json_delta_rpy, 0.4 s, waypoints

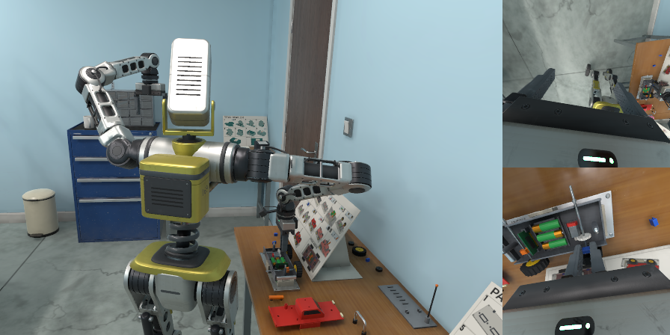R 261 -290 69, 0 -1 -100, 94 35 0, 15. L 420 312 518, 0 0 -100, 0 -100 0, 110. Base. Camera -975 -392 721, 94 18 -27, 20 -98 4

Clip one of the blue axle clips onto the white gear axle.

{"right": {"position": {"x": 3.3, "y": -0.2, "z": -2.6}, "rotation": {"roll": 0.2, "pitch": 0.2, "yaw": 0.0}, "grip": 0.00}, "left": {"position": {"x": 0.1, "y": 0.0, "z": 0.1}}}
